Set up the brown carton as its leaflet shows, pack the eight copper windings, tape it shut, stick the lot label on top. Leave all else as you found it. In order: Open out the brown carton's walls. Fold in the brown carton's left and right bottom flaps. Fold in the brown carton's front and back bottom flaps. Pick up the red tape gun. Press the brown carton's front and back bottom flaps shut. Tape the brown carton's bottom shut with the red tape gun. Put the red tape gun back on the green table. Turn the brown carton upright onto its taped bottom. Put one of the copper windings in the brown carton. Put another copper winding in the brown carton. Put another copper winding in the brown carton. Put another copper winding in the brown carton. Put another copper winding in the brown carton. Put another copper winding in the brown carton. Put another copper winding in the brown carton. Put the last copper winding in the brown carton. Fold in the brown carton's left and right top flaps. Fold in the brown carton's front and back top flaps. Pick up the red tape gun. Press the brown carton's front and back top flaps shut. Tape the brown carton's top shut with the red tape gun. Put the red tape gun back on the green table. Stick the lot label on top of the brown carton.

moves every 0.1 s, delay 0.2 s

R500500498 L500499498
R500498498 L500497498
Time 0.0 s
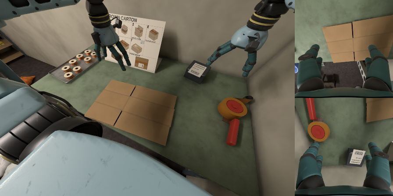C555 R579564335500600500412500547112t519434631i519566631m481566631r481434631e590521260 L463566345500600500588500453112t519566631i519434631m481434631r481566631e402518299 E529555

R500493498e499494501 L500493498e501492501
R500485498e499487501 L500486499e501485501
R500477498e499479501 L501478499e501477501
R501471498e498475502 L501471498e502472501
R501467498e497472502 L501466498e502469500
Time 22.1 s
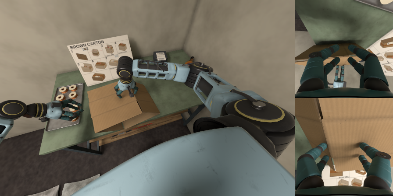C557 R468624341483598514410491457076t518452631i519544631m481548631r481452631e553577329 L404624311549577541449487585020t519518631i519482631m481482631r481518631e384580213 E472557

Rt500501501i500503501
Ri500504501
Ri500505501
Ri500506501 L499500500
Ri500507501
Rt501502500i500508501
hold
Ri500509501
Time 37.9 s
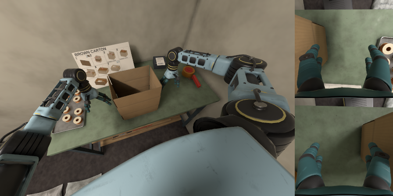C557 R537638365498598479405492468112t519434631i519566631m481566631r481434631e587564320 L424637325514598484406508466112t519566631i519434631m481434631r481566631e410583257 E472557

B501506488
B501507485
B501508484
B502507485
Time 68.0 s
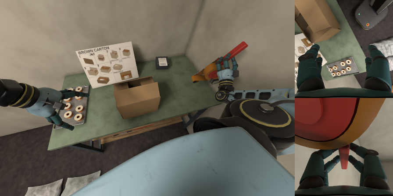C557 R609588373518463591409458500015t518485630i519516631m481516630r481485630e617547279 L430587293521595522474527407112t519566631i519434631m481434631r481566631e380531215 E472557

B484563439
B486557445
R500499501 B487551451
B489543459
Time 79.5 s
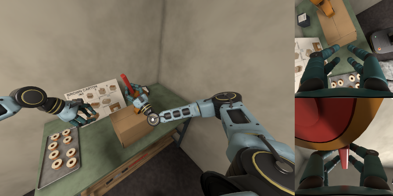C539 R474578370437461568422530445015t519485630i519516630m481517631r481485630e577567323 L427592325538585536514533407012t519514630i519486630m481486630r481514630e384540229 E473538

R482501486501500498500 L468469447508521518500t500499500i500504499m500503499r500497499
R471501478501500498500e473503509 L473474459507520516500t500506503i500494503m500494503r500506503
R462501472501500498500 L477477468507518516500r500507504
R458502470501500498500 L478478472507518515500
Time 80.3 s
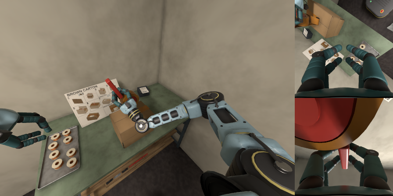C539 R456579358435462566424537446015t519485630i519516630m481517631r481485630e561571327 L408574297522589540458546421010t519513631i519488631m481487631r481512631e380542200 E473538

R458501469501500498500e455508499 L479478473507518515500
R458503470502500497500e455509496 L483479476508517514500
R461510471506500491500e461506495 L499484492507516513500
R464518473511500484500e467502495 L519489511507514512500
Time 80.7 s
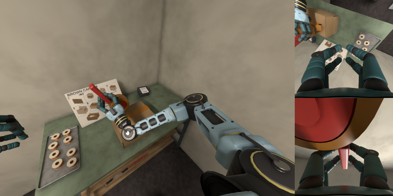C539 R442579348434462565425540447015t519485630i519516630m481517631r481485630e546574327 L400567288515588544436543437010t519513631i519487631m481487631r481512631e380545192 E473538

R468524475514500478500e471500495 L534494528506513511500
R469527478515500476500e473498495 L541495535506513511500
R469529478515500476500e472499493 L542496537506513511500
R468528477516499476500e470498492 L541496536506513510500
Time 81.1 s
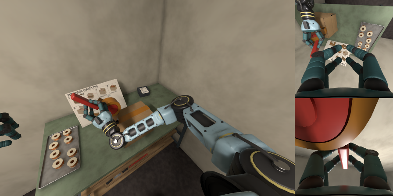C538 R429585339428467561434560454015t519484630i519515630m481517631r481485630e536574326 L406564292511586549421537452010t519513631i519487631m481487631r481512631e381541198 E473538

R468527475516499476500i499464476m499461474e469498490 L540496534507512510500e506480536
R469524476515499478500e471497489 L541497534507512509500e510479539
R479516482510500484500 L546502542505508507500
R490508490 L552510551
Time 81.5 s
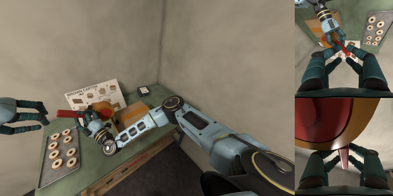C539 R417595330420477555455584469015t519485630i519516630m481517631r481485630e525573322 L418562304508584553411529466010t519513631i519487631m481487631r481512631e382533210 E473538

Rt500526486i499461475 L557516559
L559519563e534489570
L559520563e540493568
L558521561e546498565
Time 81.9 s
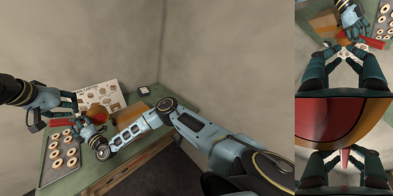C539 R413598327418482554464590475015t519486630i519517631m481517631r481486630e523573321 L432565319507584554408526472010t519513631i519487631m481487631r481512631e388529226 E473538

L557523559e550506562
L555529556e552514557
L549542549e548522549
Rt500524487i500459473m500460473 L541556540e541529540
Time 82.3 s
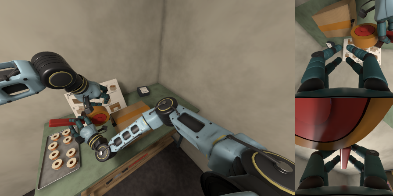C539 R413598327418482554464589474015t519487629i519518631m481517631r481486630e523573320 L451572340507584554408526472010t519513631i519487631m481487631r481512631e402527248 E473538

L530570528e530535530
L520578517e522537523
L514582510e517541518
L511582506e517540515
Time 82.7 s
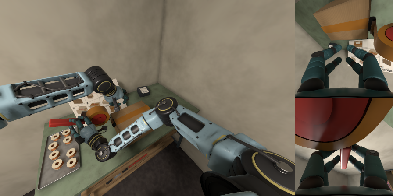C539 R413598327418482554463589474015t519487629i519518631m481517631r481486630e522573320 L465589355507584554408526472010t519513631i519487631m481487631r481512631e416535263 E473538

L510575504
R500499498 L508562502
R493501493502500498500 L506540501501500500500
R486504488502500497500 L502520499
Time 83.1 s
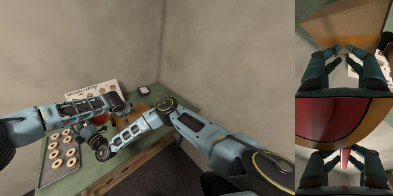C539 R413598327418482554463589474015t519487629i519518631m481517631r481486630e523573320 L469619359507583555408526472010t519513631i519487631m481487631r481512631e424551270 E473538

R483511486503500496500
R486518489503500495500t499523489r500538473 L500505498
R494517496505500493500 Lt501504502
R502511501507500490500 Lt501506502
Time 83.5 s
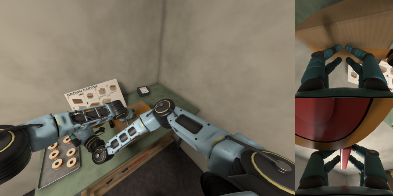C539 R409600324417483553465590475015t519487629i519518631m481517631r481486630e519575318 L470626360507583555407526472007t518510630i519487631m481487631r481512631e425553271 E473538

R507505504509500488500 Lt501507503
R508503504509500487500 Lt502508503
R506507503507500490500e502490504
R503511502 Lt502509503
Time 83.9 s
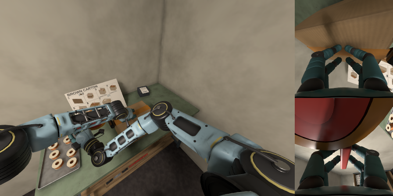C539 R409605324416487552475595482015t519487630i519518631m481517631r481486630e518575318 L470626360507583555408526472006t518509629i519487631m481487631r481512631e425554271 E473538

R501515500 Lt502509504
R501515500 Lt502510504
R502516500
R502516501t500525487 Lt502511504
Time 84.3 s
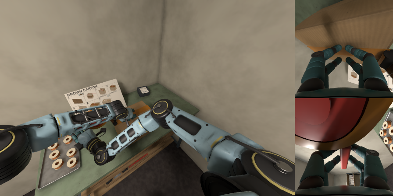C539 R409609325415490552481597487015t518486630i519517631m481517631r481486630e518575318 L470626360507583555408526472007t518510630i519487631m481487631r481512631e425554271 E473538

hold
R501506500i500462475r500537474 Lt502512504
R501503500
Lt501512504
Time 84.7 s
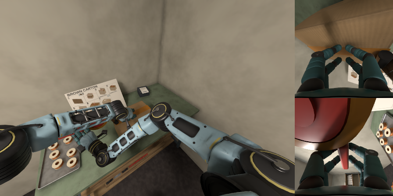C539 R409613325415491552482598488015t518484631i519515630m481517631r481486630e517577317 L470625360507583555408526472007t519511630i519487631m481487631r481512631e425554271 E473538

Lt501513504
hold
Lt502514503
hold
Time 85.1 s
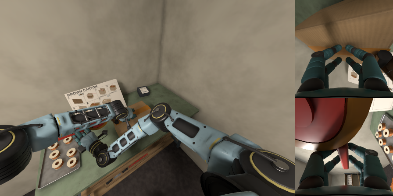C539 R409614325415491552483598488015t518484631i519515630m481517631r481486630e517577317 L470625360507583555408526472008t518512631i519487631m481487631r481512631e424554271 E473538

hold
Lt502514504
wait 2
R491500494494500508500 Lt501528502i500487500m500488500r500513500
R482500488490500514500 L498502499t501543499i500476500m500476500r500525500
R481499487490500514500i499464476 L494481496t501559493i500465500m500465500r500535500
R487498491493500509500t502529485i499466477 L489457491t502566488i500461500m500460500r500540500
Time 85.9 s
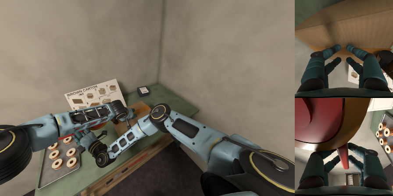C539 R406614323415488552477596485015t517482631i519513630m481517631r481486630e514580314 L470625360507583555408526472025t518520630i519478631m481479631r481521632e424553271 E473538

R494496496i499463474 L483438487t502558480i500465499m500465499r500534499e475463485
R498493497t500523488i499458471m499459471 L481427480t500512499i500477499m500477499e471457480
R501492495500500501500 L475429471t499488509e464458472
R501492495 L468436463t498480512e459464465
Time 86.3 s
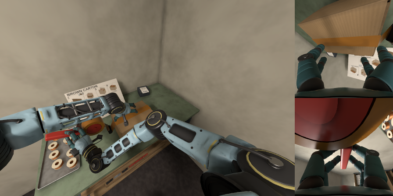C539 R404613321416485553470593478015t519488629i519519631m481517631r481486629e514582310 L468611357507583555408526472112t520585619i519442632m481441632r481559632e421547267 E473538

R499493496 L459445458t499486507e455471458
R497494498 L452452454r500501500e454478453
R497494498 L450456453e455484448
R498494498 L449457452e459488445
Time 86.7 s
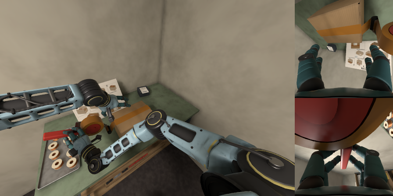C539 R403611320417484553468592478015t519487629i519519631m481517631r481486629e512582311 L456591345507582556408526473112t519568630i519434631m481434631r481565631e407534257 E473538

R499493497 L451458451e463492442
R500493497500500500500 L452457451e468496441
R500493497 L452458451e472501441
R500489498500500501500 L453460453e477505444
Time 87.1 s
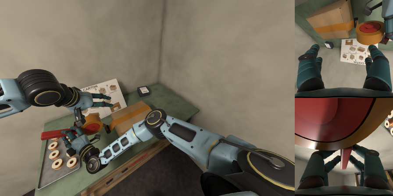C539 R403609320417485553468592477015t519487629i519519631m481517631r481486629e512581311 L438575328507582556408527473112t519566631i519434631m481434631r481566631e391528233 E473538

R504466502499500503500t500522489r499536475e504483510 L463471463e484506457
R510441506497500505500e513471520 L475484474
R523425515495500508500e527464529 L485494483
R536424524493500511500e538466531 L489497487
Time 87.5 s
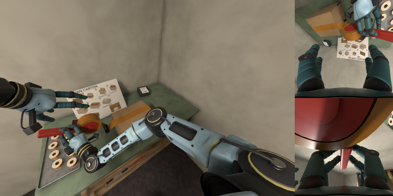C539 R403604320417483553466591476015t519487629i519519631m481517631r481486629e513579313 L425565316507582556408527473112t519566631i519434631m481434631r481566631e386530220 E473538

R551436535492500514500e550473530 L490498488
R562449541491500515500e562480527 L490498487
R569461546491500516500i500457470r500536476e570486522 L489498486
R572467548491500516500e573490515 L488498486
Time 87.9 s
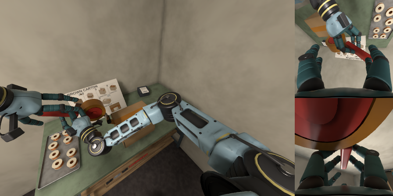C539 R417579330420477556453582466015t519487629i519518631m481517631r481486629e529567325 L420564311507583556408526472112t519566631i519434631m481434631r481566631e383532212 E473538

R574472550490500516500e575491508 L489498487
R575476550490500517500e574495500 L489499487
R576482551489501518500e571496494 L489499487
R576488551488501519500e566500488 L489499487
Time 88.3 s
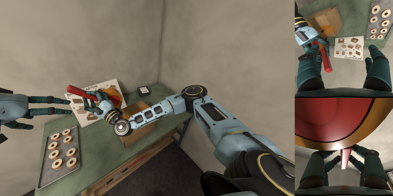C539 R441569347425470559440567456015t519487629i519518631m481517631r481486629e554563329 L415563306507583556408527472112t519566631i519434631m481434631r481566631e382534207 E473538

R577496551486501521500e560502484 L488499487
R576502551486500522500e554504481 L488498487
R576506551485500522500e548504479 L488499487
R576508551485501522500e541503479 L488499487
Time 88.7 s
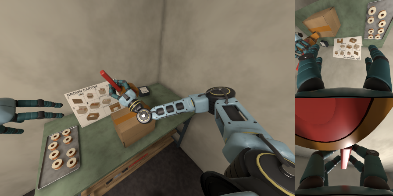C539 R465567364433464564427543448015t519487630i519518631m481517631r481486629e576564324 L411563302507583555408526472112t519566631i519434631m481434631r481566631e381537202 E473538

R575508550485501523500e535501480 L488499487
R575508550485501523500e530499481 L488498486
R575508549485500523500t500522489r500535477e524500483 L487498486
R575508549485500523500e520499485 L487498487
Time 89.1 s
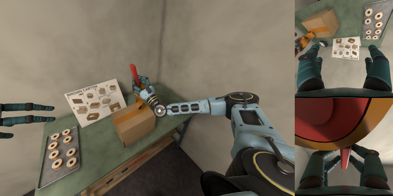C539 R490570382443460572419512443015t519487630i519518631m481517631r481486629e589564317 L407563298507583555408526472112t519566631i519434631m481434631r481566631e380539198 E473538

R575508549484501523500e517497487 L487499487
R575507550484501523500m500458470 L488499487
R574506550484501523500 L488499486
R570506547485500522500 L488499487
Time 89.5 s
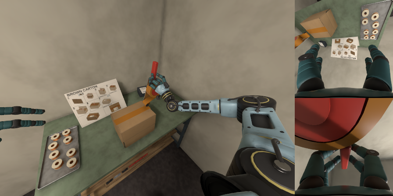C539 R516573400454460579420480443015t519486630i519517631m481517631r481486629e596563312 L402563294507583555408526472112t519566631i519434631m481434631r481566631e380542193 E473538

R550504532489501516500 L491499490
R527501516
hold
Rt500525488i500461472
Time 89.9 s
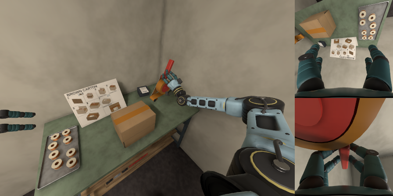C539 R534575413461463584426458448015t518485630i519516630m481517631r481486630e597563310 L399562291507583555408526472112t519566631i519434631m481434631r481566631e380544190 E473538

R499498498
R499498498500500501500
hold
R500498498499500501500
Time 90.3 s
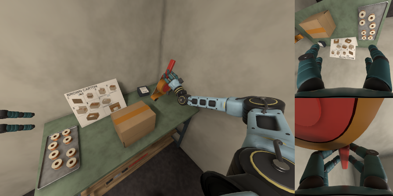C539 R535575413462463585426457448015t518485631i519516630m481517631r481485630e598563310 L399562291507583555408526472112t519566631i519434631m481434631r481566631e380544190 E473538

hold
hold
hold
hold
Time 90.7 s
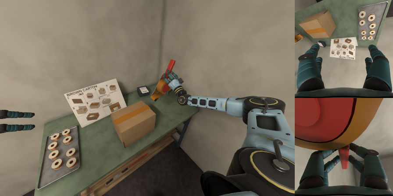C539 R535575413462464585426456449015t518485631i519516630m481517631r481485630e598563310 L399562291507583555408526472112t519566631i519434631m481434631r481566631e380544190 E473538

hold
R499497497 L500499497
hold
hold
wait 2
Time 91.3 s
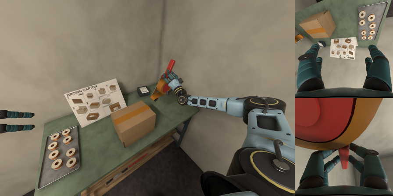C539 R534575413462464585426456449015t518485631i519516630m481516631r481485630e598563310 L399562291507583555408526472112t519566631i519434631m481434631r481566631e380544190 E473538

R500497498 L508505507498494495500t500489500i500510500m500510500r500491500
L516510516495489490500t500487500i500512500m500512500r500488500
L523515524493484487500t500488500i500512500m500512500r500489500
R501497499 L524516526492483486500t500488500i500511500m500511500r500489500
L524516527492482485500t500495500i500511500m500511500r500489500e502483536
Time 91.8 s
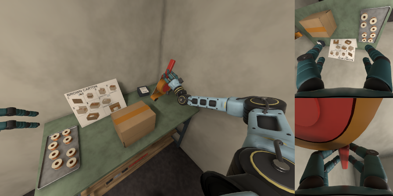C539 R534574413462464585426456449015t518485631i519516630m481516631r481485630e598563310 L402564295508584553412531464097t519556631i519443632m481443631r481558632e380542193 E473538

R501496498 L524515526492482485500t500495500i500504500m500504500r500496500
R500496498 L524515525492482485500t500496500i500504500m500504500r500496500
R500496498 L524516525492482485500t500499500i500501500m500501500r500499500
R500496498500499501500 L524516525492482485500t500493500i500511500m500511500r500489500
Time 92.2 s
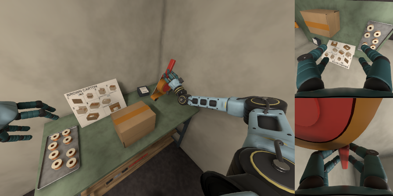C539 R535574413462464585426456449015t518485631i519516630m481516631r481485630e598563309 L410570304513588546428540444080t519548631i519452631m481452631r481548632e380537205 E473538

L524517526492482485500t500499500i500502500m500502500r500497500
R500496499 L524516526493482485500t500492500i500509500m500509500r500491500
L524516526493482485500t500502500i500497499m500497499r500502499e510497534
R500496498501500500500 L524516525493482485500e511498533
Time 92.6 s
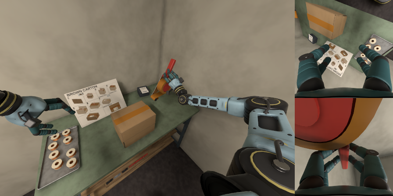C539 R535574413462464585427455448015t518485631i519516630m481516631r481485630e598563309 L418576313519589541449544426070t519543631i519458632m481458632r481543632e382534217 E473538

R499496497 L523516525492482485500m500496500e512499532
R499496498 L523516525492482485500i500498500
R499496498 L523516525492482485500
R500496498500499500500 L523516526493481485500r500501500
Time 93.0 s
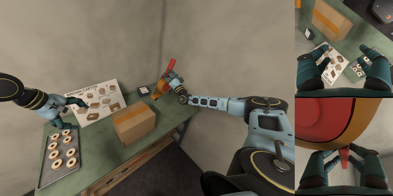C539 R535573413462463585427456448015t518485631i519516630m481516631r481485630e598563309 L428582324527589536476542413074t519545631i519455631m481455631r481544631e387534231 E473538

R500496498 L523516525493481485500
R500496498 L523516525493482485500
R500496498 L524516525493482485500
R500496498 L523515526493482485500e518511528
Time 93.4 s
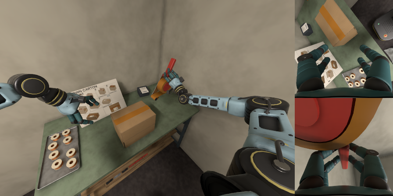C539 R535573413461463585427456448015t518485631i519516630m481516631r481485630e598562309 L436588333535587534503536407074t519545631i519455631m481455631r481545631e391537241 E473538

R500496498 L523515525492482485500e519511527
R499496498 L523515525492482485500
R499495498 L523516525493481485500
L523516525493481485500
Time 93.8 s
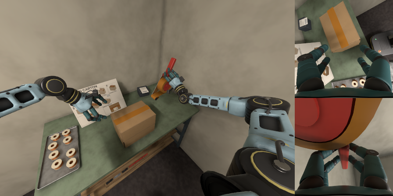C539 R535572413461463585427456447015t518485631i519516630m481516631r481485630e599562308 L444593342542584533527524407074t519545631i519455631m481455631r481545631e397540250 E473538

R500496498 L523516525493481485500
R500496498 L523516525493482485500
R500496498i499462473m499459470r499537476 L522515524493483486500
L516510517495487490500
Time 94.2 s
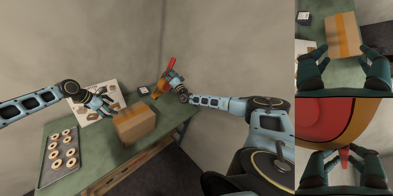C539 R535572413461463585427456447015t518485631i519516630m481516631r481485630e599562308 L452599351549579536549508413074t519545631i519455631m481455631r481545631e404546258 E473538

L508505508
hold
hold
Rt501526487i499462474m499460471r499537476
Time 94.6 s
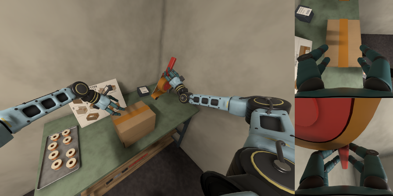C539 R535571413461463585427456447015t518484631i519515630m481516630r481485630e599562308 L456602356552577537559499419074t519545631i519455631m481455631r481545631e407550261 E473538

hold
hold
R496521497 L502519500e506510504
R492544495 L503538503e511522508
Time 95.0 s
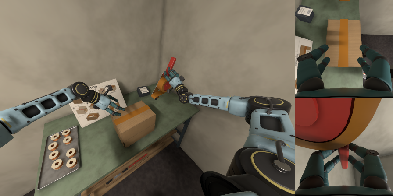C539 R535571413461463585427456447015t519484631i519516630m481516630r481485630e599562308 L456602357552577538559500419074t519545631i519455631m481455631r481545631e408550261 E473538

R489563493 L504554505
R489566494 L504556506
R490559494e473523516 L503550505501501500500
R491547493499501501500 L503539502
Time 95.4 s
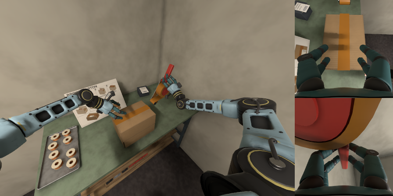C539 R533586412461463584427456447015t519484631i519516630m481516630r481485630e595565311 L457614358552577538559500419074t519545631i519455631m481455631r481545631e410555263 E473538

R490527491497501504500 L502523499
R488512489494501507500
R487501489493500510500
R486499491492500511500
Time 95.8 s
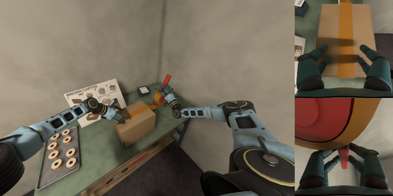C539 R530601410462464585428453448015t519484631i519515630m481516630r481485630e588572315 L458625360552576538558500419074t519545631i519455631m481455631r481545631e415564265 E473538

R489496494494500508500 Lm500501500r500501501
R492492496t500529485i499466477m499462473r499539474
R496485497i499469479m499463474r499540473 L499505498m500501500r500501501
R497480498499499502500t501532484i499470481m499464476r499541473
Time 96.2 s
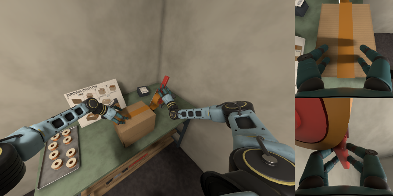C539 R526601408466466588433443453015t518480632i519511628m481514629r481483632e587573316 L457625360552576538558500419074t519545631i519455631m481455631r481545631e415564266 E473538

R498476498
R498475498
R497474498
R497475498500500501500i499471482m499464476r499541472
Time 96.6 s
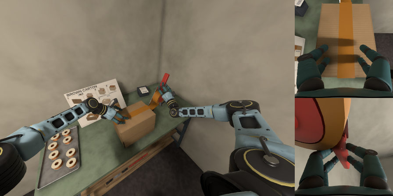C539 R526595408466467588433443452015t518480632i519511628m481514629r481483632e590570314 L457625360552577538558500419074t519545631i519455631m481455631r481545631e415565266 E473538

R492477495503500496500
R486479490507500490500
R481481487510499486500 Lm500501501
R479483485512499483500 Lr500501501
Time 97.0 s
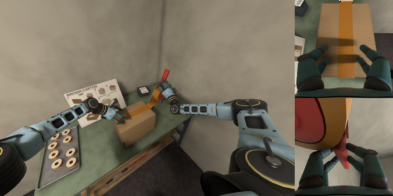C539 R525588407465466587431446451015t518480632i519511628m481514629r481483632e592568313 L457625360552576538558500419074t519545631i519455631m481455631r481545631e415565266 E473538

R478484484513499483500t501532483i499470481m499465477r499541471e499494502
R476485483513500482500
R475486483513500482500i499468480m499464477r499541471
R474487482513500482500i499466479m499464476r499541471
